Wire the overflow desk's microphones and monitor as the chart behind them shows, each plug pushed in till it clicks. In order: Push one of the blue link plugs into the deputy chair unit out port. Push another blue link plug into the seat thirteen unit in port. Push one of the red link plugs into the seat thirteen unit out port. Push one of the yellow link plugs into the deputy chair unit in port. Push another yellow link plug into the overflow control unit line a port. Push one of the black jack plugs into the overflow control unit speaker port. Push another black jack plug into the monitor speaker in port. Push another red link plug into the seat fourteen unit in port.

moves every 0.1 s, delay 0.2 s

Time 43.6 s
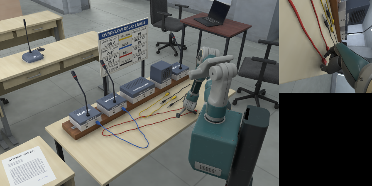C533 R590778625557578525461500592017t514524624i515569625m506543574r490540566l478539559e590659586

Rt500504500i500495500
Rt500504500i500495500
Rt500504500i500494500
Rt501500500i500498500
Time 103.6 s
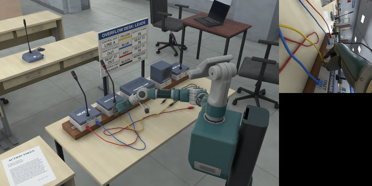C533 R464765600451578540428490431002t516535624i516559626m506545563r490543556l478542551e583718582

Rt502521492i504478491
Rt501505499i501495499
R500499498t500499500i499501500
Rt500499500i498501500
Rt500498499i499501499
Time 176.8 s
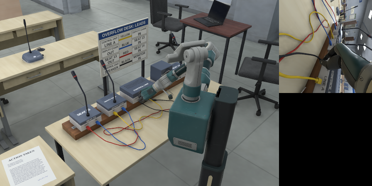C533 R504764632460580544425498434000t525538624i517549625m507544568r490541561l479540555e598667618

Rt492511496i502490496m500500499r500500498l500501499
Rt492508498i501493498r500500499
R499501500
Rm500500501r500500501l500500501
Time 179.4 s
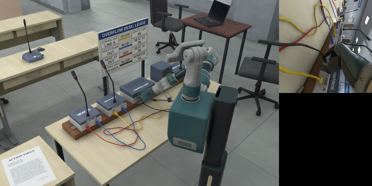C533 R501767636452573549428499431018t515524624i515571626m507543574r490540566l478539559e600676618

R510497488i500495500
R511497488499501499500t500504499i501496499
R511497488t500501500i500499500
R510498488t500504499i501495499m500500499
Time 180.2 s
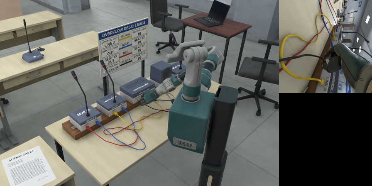C533 R507766630453574548427499431004t516533623i516560624m507543573r490540565l479539559e605673616

hold
Rt500504500i500497500
hold
hold
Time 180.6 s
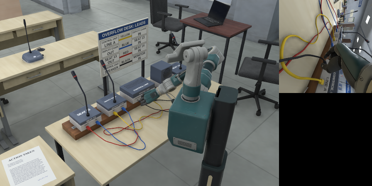C533 R507766630454574548427499431010t515530624i515565625m506544574r490540566l479539559e605673616

Rt500503500i500497500
Rt500503500i500497500
Ri500497500
Rt500503500i500496500
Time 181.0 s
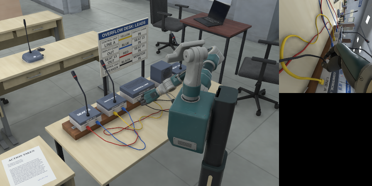C533 R507766630454574548427499431003t515535624i515561625m506543574r490540566l479539559e605673616

Rt500503500
Rt500503500i500496500
Rt500501500i500496500
Ri500498500
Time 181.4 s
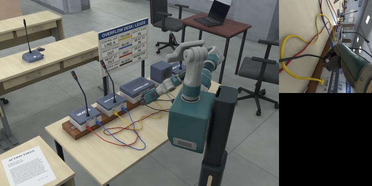C533 R507766630454574548427499431000t515537624i516557626m506543574r490540566l479539559e605673616

Rt501508498i502492497m500500499r500500499l500500499
Rt502515495i503485494m500500497r500500497l500500497
Rt501513496i502487495l501500497
Rt501513496i502486495m500500497r500500497
R500499499m500500497r500500497l501501498
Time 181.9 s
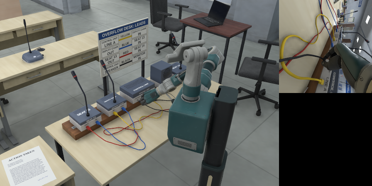C533 R507766630454574548427499431000t516539624i517555626m506544573r490540565l479539558e605673616

R499499501t501512496m500500497l500500498
R497499503t501513496m500500497r500500497l500500498
R495499505t501514495i502485494m500500497r500500497l500500498
R493499507t501515494i502483493m500500497l500501498
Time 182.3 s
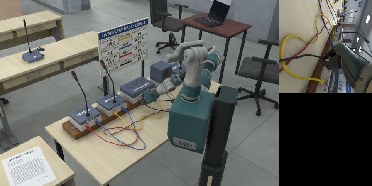C533 R507766630454574548427499431000t516539624i517555626m506544569r491540561l479540555e605673616

R491500510t501517493i502482492m500500497r500501498l500501498
R491500510i502481492m500500497l500501498
R490499512m500501498r499501498
R490500513501500500500m500501498l500501499
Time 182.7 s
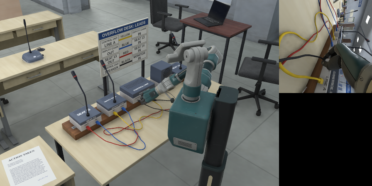C533 R506766632454575548427499431000t516539624i517555626m507544566r491540558l479540553e603673617

R491501512
R491500511i497481492r500502499
R493500508
R495501504
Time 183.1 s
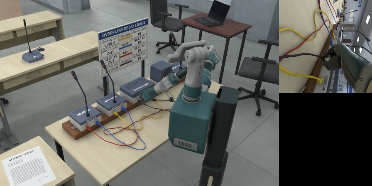C533 R505766633454575547428499431000t521540624i523555626m507545563r490541557l478541551e601673617

R499501498
hold
hold
hold
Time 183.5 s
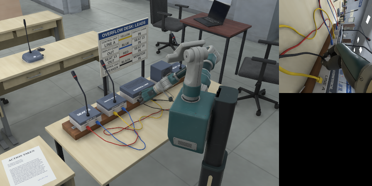C533 R504766634454575548428499431000t520541623i524555626m507545563r490543556l478542551e601673618

hold
R497500502
R495500505
R494499507
R494499508
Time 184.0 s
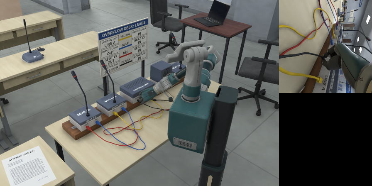C533 R503766634454575548427499431000t520541623i524555626m507545563r490543556l478542551e601673618

R497500502
R500500497
R501500496
hold
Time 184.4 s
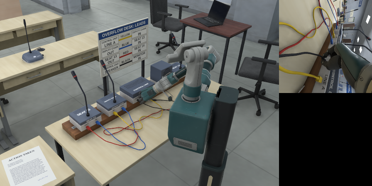C533 R503766635454575548428499431000t519541623i524554626m507545563r490543556l478542551e600673618

hold
hold
Rt499512495i496485493m500500501
Rt499501499i495495497m500499505r500499502l501498502
Rt499488501i495509500m500498508r500498505l500499504
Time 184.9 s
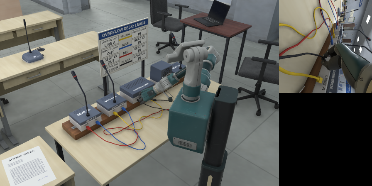C533 R503766635454575548427499431000t517541623i523553626m507545563r490543556l478542551e601673618

Rt499484501i497516500m500500506r500498509l500498505
Rt499484501i498518500m500500506l500499504
Rt499492500i497511499m500500505l500500502
Rt500498500i498503500r500500502l500500502
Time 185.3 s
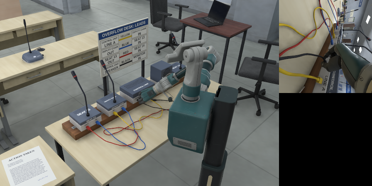C533 R503766635454574548428499431005t516532624i517560625m507543570r490541561l478540555e601673618

Ri499499500
Rl501500502
hold
hold
R500499499
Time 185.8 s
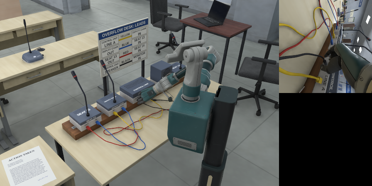C533 R503766635454575548428499431018t515524624i515570625m507543574r490540566l479539559e601673618

R501495498
R503486496
R509476490500499500500
R517467481500497500500
R526469478500494500500
